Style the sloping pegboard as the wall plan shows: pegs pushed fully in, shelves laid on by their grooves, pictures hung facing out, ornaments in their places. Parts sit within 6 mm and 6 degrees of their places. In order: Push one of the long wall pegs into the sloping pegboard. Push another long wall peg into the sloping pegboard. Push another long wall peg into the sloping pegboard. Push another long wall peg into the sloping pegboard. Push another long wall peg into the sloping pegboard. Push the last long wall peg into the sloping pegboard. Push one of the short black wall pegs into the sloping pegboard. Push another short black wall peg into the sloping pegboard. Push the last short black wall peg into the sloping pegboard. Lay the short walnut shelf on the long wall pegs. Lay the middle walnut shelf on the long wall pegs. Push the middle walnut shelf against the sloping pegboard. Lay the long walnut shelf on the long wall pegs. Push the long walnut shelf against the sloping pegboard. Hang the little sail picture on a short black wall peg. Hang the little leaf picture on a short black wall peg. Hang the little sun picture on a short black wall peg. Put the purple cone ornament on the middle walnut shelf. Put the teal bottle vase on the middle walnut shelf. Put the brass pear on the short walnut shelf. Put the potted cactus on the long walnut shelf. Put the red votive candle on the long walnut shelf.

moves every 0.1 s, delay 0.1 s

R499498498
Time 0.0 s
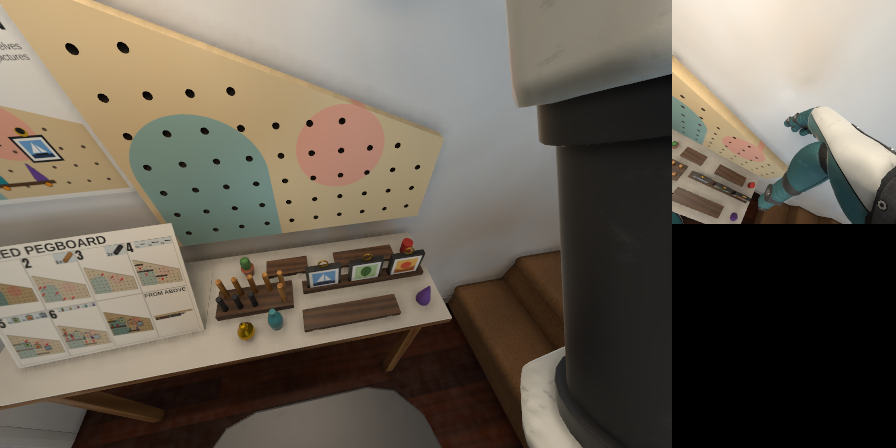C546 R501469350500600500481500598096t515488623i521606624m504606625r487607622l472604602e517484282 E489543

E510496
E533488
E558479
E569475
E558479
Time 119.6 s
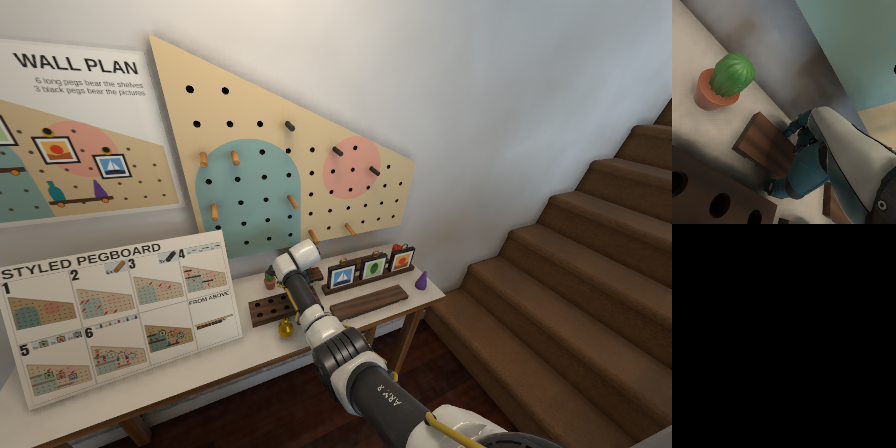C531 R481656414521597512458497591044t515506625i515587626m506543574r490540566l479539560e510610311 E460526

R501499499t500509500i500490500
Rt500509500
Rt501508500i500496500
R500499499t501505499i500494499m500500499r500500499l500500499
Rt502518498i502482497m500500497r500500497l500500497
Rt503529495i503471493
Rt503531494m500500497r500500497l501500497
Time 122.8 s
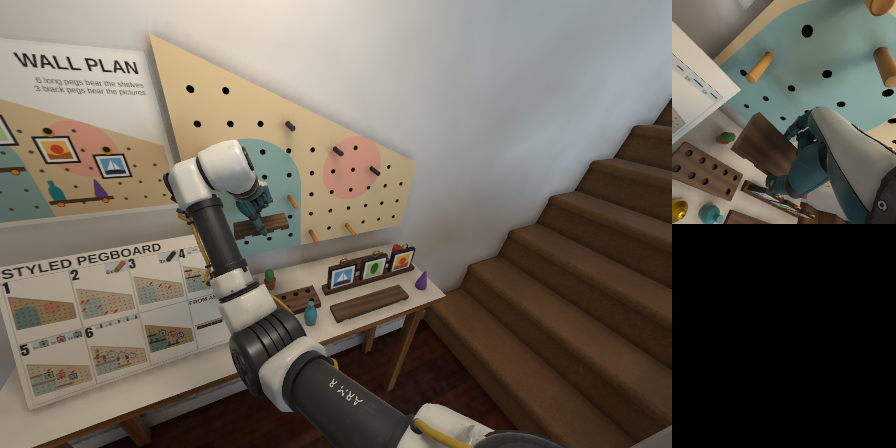C531 R454577380531594514462499593035t515511624i515578625m506545563r490543556l478542551e476587304 E460526

R479440480501498500500
R480439485501498501500
R480437492501498502500
R481440504500498504500
R482445515500498505500
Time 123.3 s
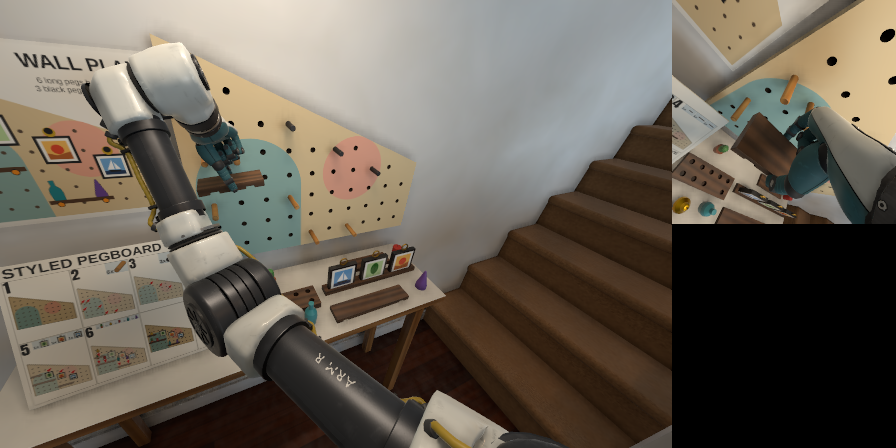C531 R442542377527595515459497591035t515511624i515578625m506545563r490543556l478542551e470558305 E460526

R484464523500498505500t501523497
R486483526499499505500
R489497521498500505500
R493502512498500504500
R497503505
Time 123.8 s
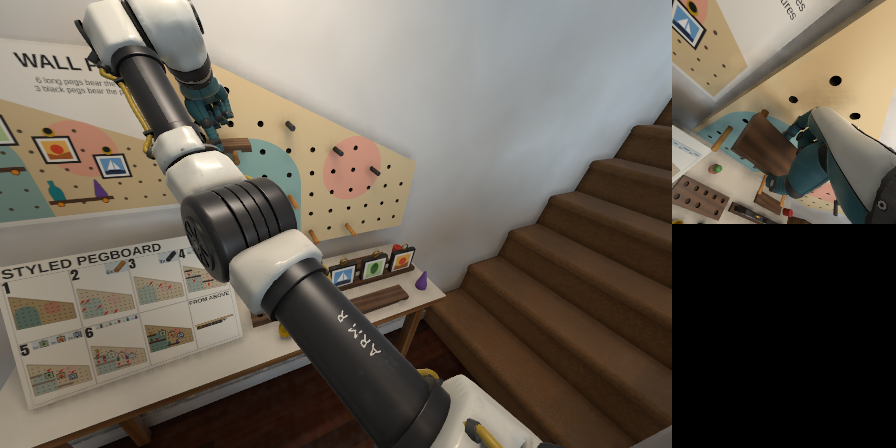C531 R436537387521597512458498591035t514511624i515578625m506545563r490543556l478542551e475535307 E460526

R499500500t500524496i503478496
hold
hold
hold
Rt503524496i502476495
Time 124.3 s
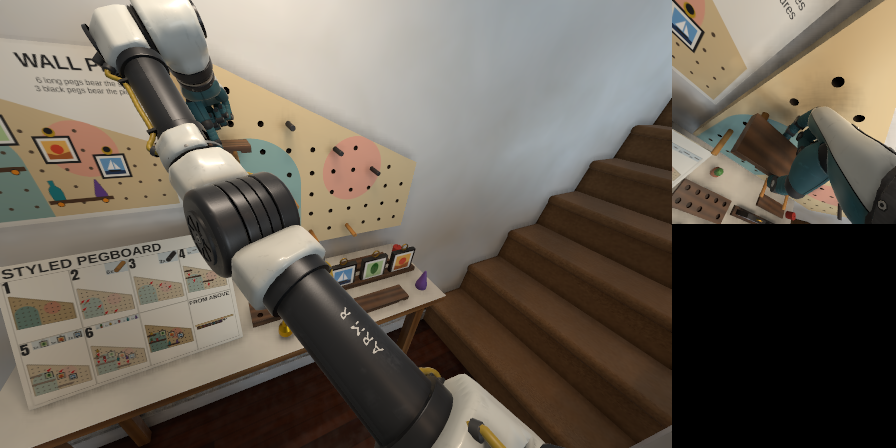C531 R436537387521597512458497591035t513511624i516578625m506545563r490543556l478542551e475535307 E460526

hold
R501499497
hold
hold
hold
R498502501
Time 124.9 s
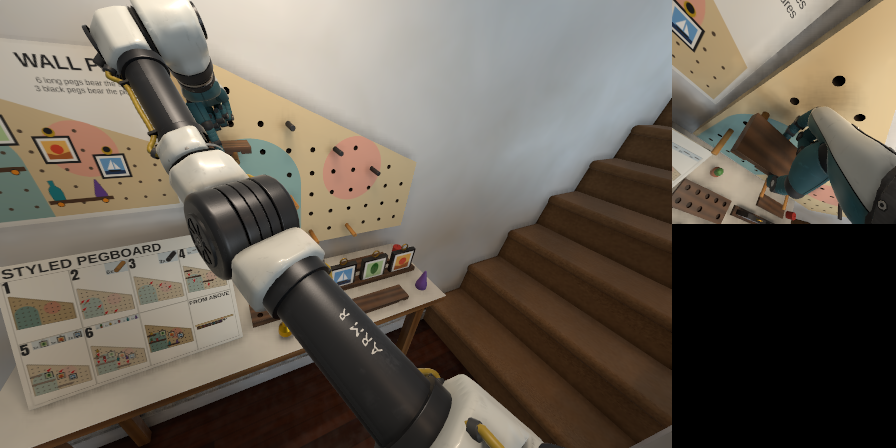C531 R436537387521597512458497591035t513511624i516578625m506545563r490543556l478542551e475536307 E460526

R497507504500501501500
R498510505501502501500
R498510504501502501500
R498508502
R499506501
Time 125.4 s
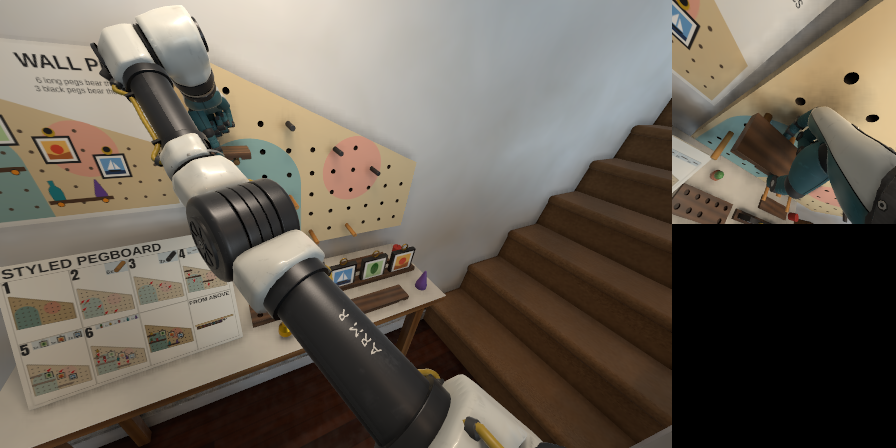C531 R435543390519597512460496592035t513511624i516578625m506545563r490543556l478542551e475538308 E460526

hold
hold
hold
R500499498t503518498i501483497
Rt501506500i500494500
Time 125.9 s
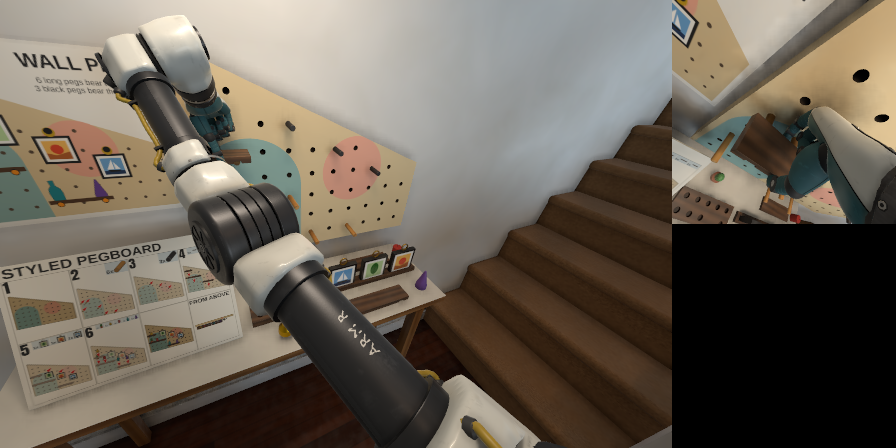C531 R434544391519597513460496592035t513511624i516578625m506545563r490543556l478542551e475539308 E460526

Rt500499500i500501500
Rt499497500i500503500
Rt499495500i500505500
Rt500494500i500508500m500499505r500498504l501498502
Rt501497500i500506500m500499506r500499504l500499503
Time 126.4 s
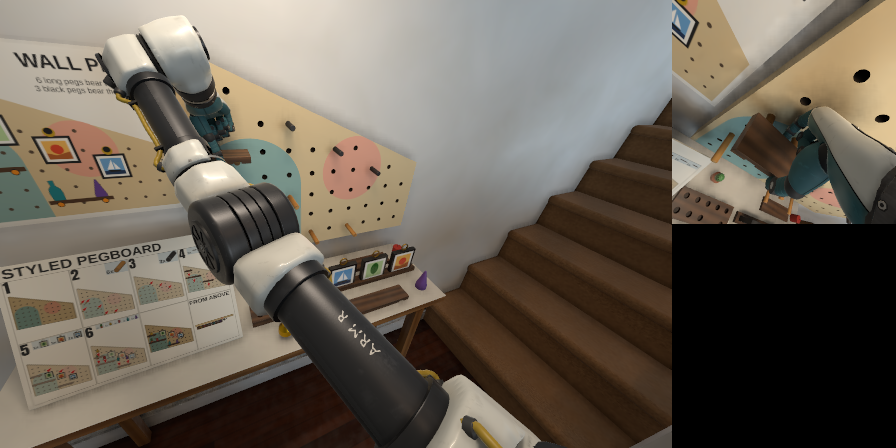C531 R434544391519597513460496592042t513507624i515583626m506545563r490543556l478542551e475539308 E460526

Rt502500500i500503500m500500506r500498507l500498506
Rm500500506r500500504l500499504
R501497497504500502500m500500505r500500503
R501495496508500504500t500501500r500500502l500500502
R501495495512500505500m500500502r500500502
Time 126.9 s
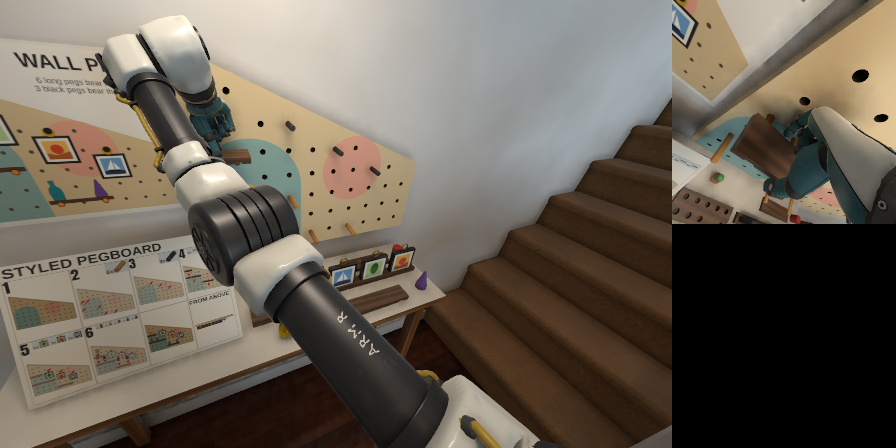C531 R434543390517597516460492591045t515506624i515588626m506544573r490541563l478540557e473546308 E460526

R501493494515500506500r500500502
R502494495516500507500l501500501
R502494496516500507500r500499501
R501494497516500507500r500499501
R500495497516500507500l500500501
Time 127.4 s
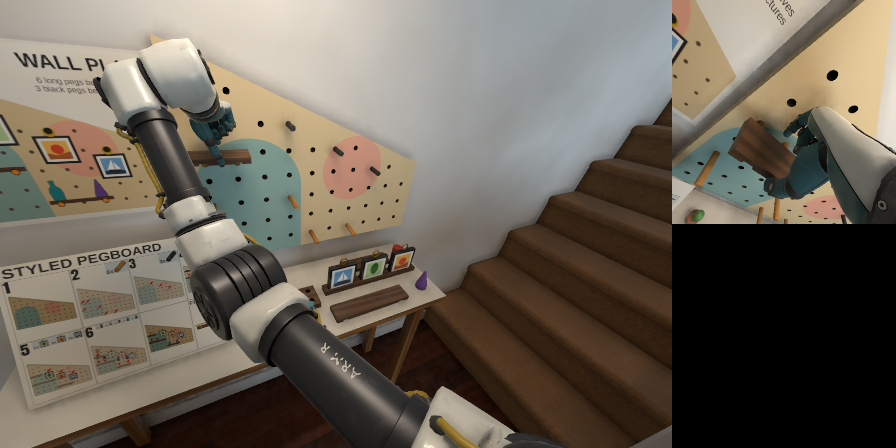C531 R435541390506590543463462585044t515506624i515588626m506544574r490541566l479539559e470566305 E460526

R500495498516500507500
R500495498516500507500
R500496499516500507500
R500496499515500507500
R500496499512500506500
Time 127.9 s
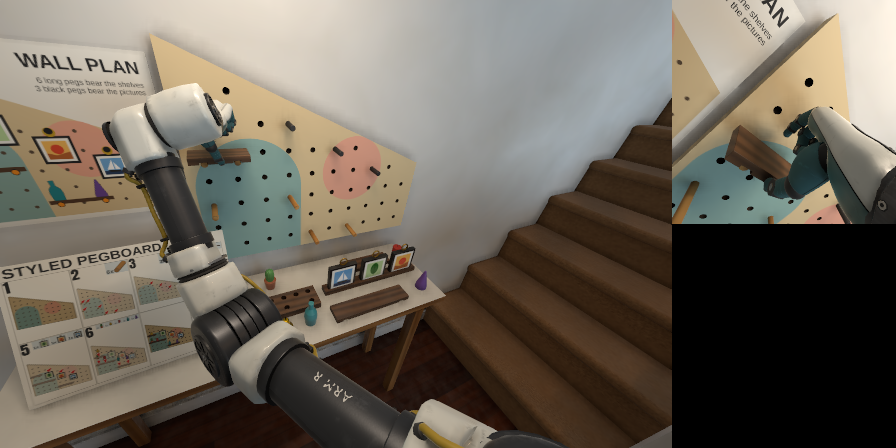C531 R434538391495574567470434569045t515506624i515588626m506544574r490540566l479539560e471582300 E460526

R499497498509500504500
R499498498506500502500
R500498498502500501500
hold
R500498499
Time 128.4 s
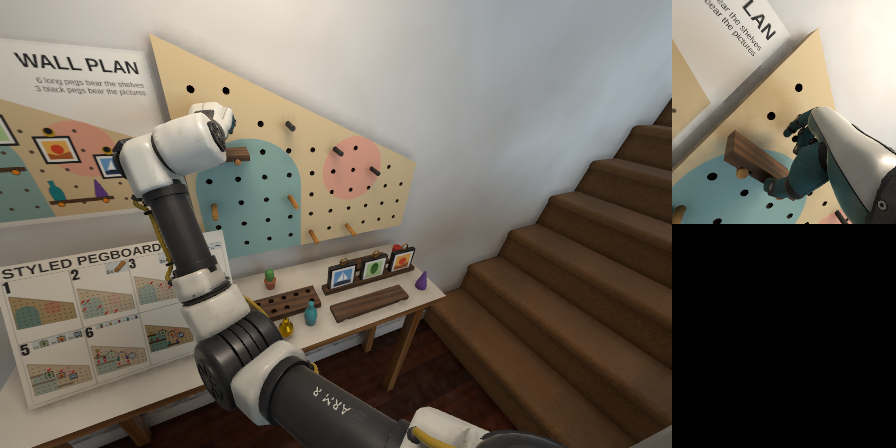C531 R434537391491565575474425561044t515506624i515588626m506544574r490540566l479539560e471585299 E460526

R500498498
R503495491
R507491485
R512488482
R517487483
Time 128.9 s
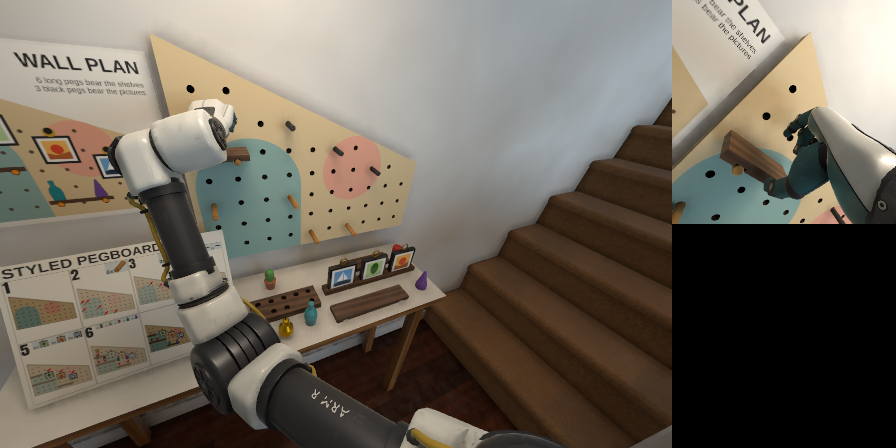C531 R438534386491565575474425561044t515506624i515588626m506544574r490540566l479539560e470586297 E460526

R523485484
R528483486
R532481487
R530483487
R524486489
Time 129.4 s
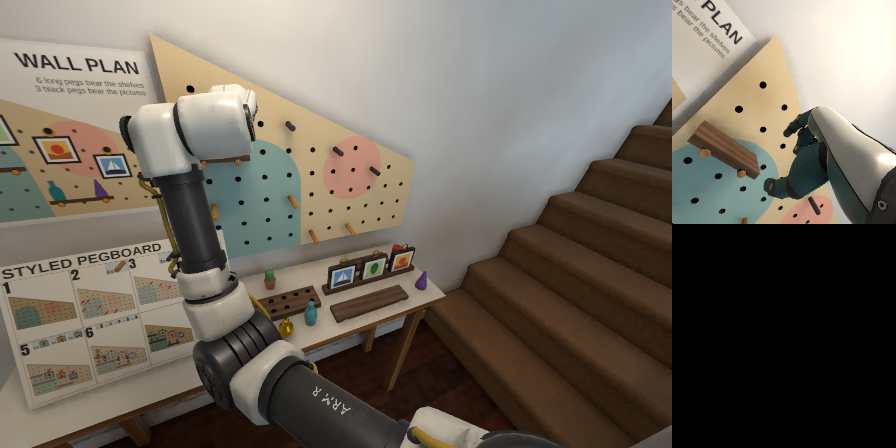C531 R452527380491565575474425561044t515506624i515588626m506544574r490540566l479539560e471585299 E460526

R517489491
R509493495
hold
hold
hold
B501500499
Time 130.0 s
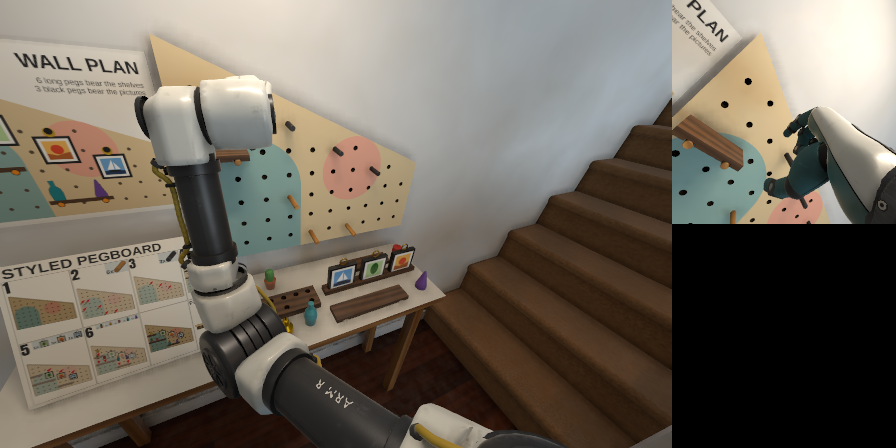C531 R456524378491565575474426561044t515506624i515588626m506544574r490540566l479539560e472584301 E460526

B506497492
B515491479
B524485465
B532481455
B537478448
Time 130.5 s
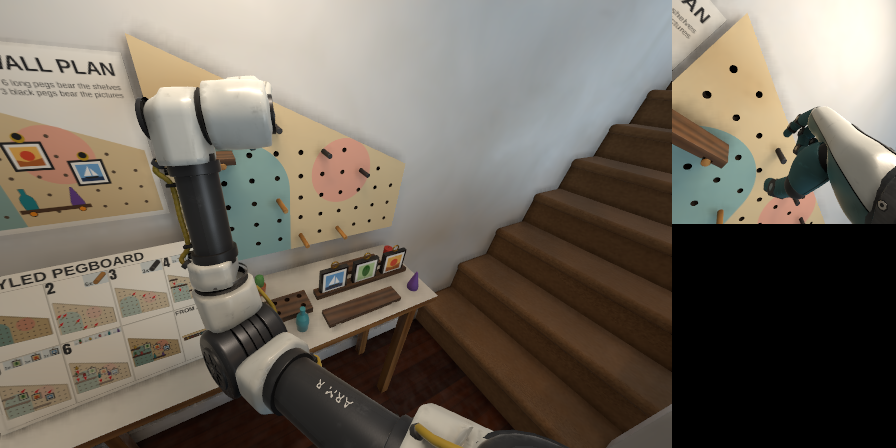C531 R456524379491565575474425561044t515506624i515588626m506544574r490540566l479539560e472584302 E460526

B538477446
B535479450
B529483458
B520488470
B510494485
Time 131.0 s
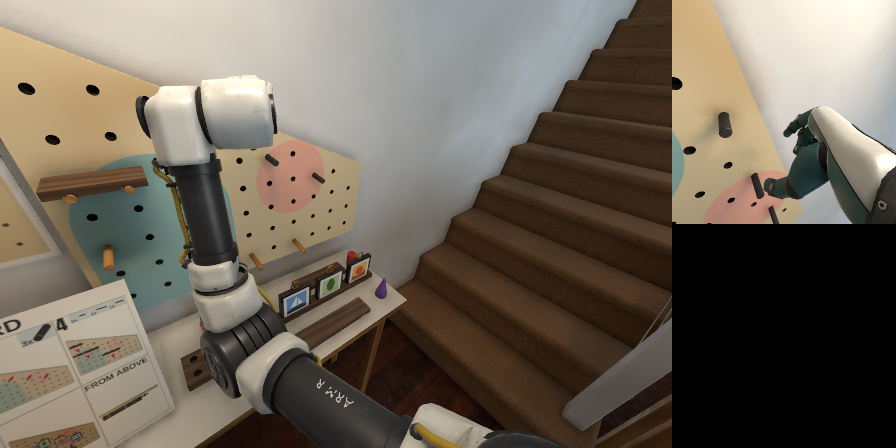C531 R457525377491566575474426562044t515506624i515588626m506544574r490540566l479539560e472583299 E460526

hold
hold
hold
hold
hold
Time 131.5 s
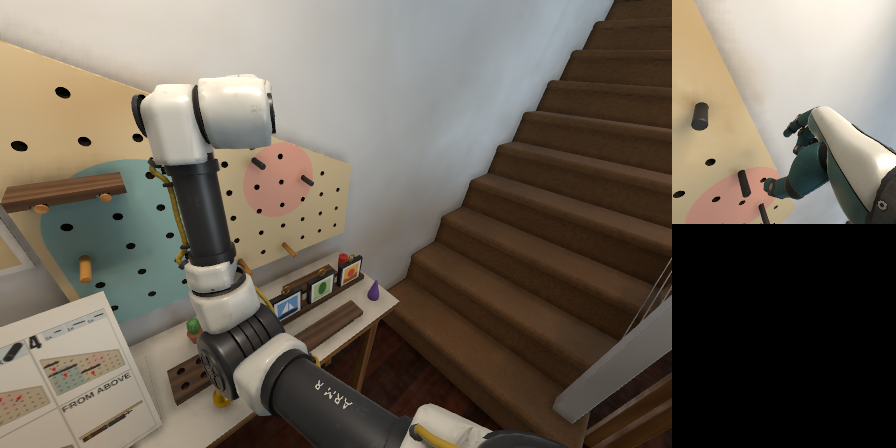C531 R456524378491565575474425561044t515506624i515588626m506544574r490540566l479539560e472584301 E460526

hold
hold
hold
R500498498 E505501
E522507
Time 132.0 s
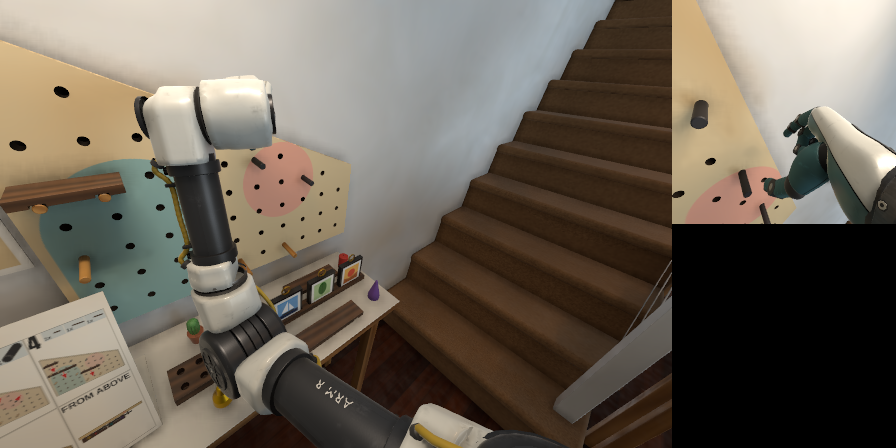C531 R457524378491565575474426561044t515506624i515588626m506544574r490540566l479539560e472584301 E460526

E547515
E562520
E557518
hold
hold
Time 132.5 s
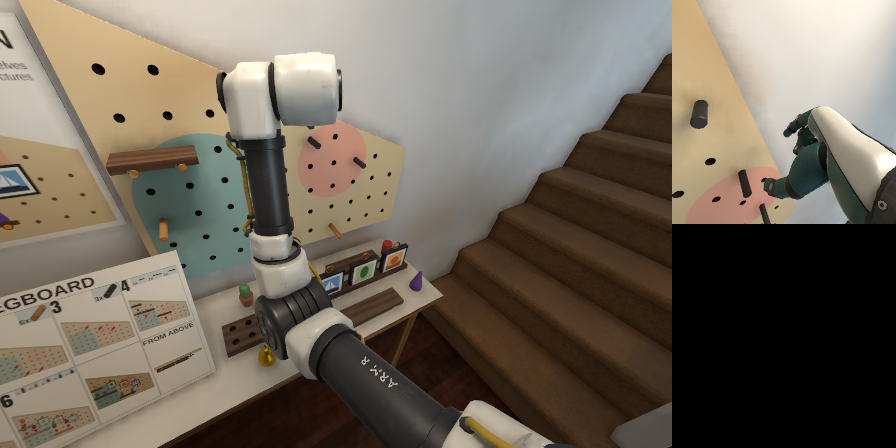C536 R494522384509565575489426566044t515506624i515588626m506544574r490540566l479539560e491581306 E474531

hold
hold
hold
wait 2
R497510497498500502500
R495523495495499504500
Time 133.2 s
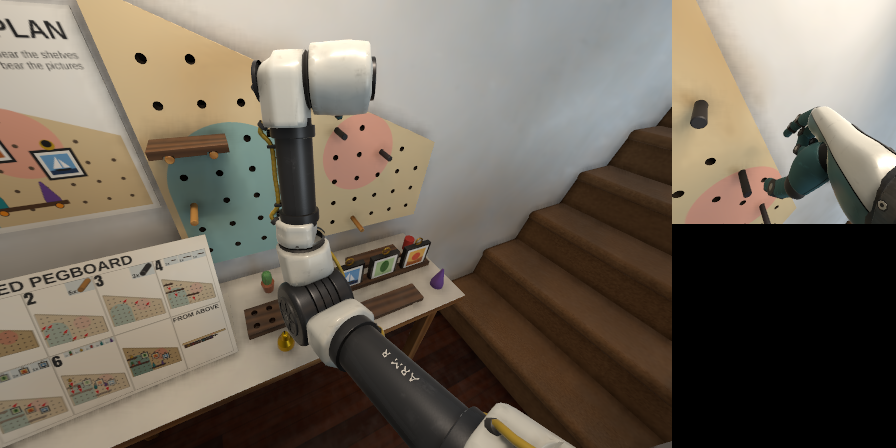C537 R499522384511565575492426566044t515506624i515588626m506544574r490540566l479539560e493582305 E476531

R494538493491499507500
R494547493489499509500
R496555493488500509500
R499558494487502510500
R506558498487504510500
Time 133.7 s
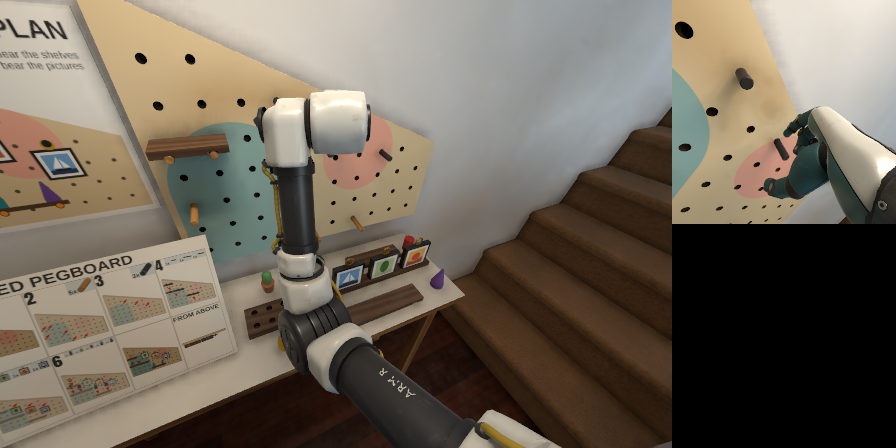C537 R497551381499580560503441580044t515506624i515588626m506544574r490540566l479539560e495597298 E476531

R514557502488505509500
R521556507489506508500
R525555510490507508500
R527553512491508507500
R528552514491508507500
